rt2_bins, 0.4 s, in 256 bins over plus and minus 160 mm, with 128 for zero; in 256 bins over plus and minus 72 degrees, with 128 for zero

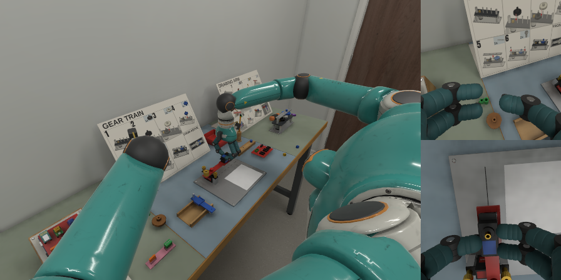R 519 -110 78, -1 -1 -100, -100 2 1, 14, tips 0 -18 129, 12 13 130, -12 14 130. L 522 258 235, 70 -29 -65, -38 -92 0, 16, tips 0 17 130, 12 -16 131, -12 -16 130. Base. Camera 87 474 589, 57 -65 -51, -76 -65 -2

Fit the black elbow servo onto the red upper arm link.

0 128 128 123 129 128 128 255 128 128 128 128 128 128 128 128 128 128 128 128 128 128 128 221 128 128 128 128 128 128 128 128 128 128 128 128
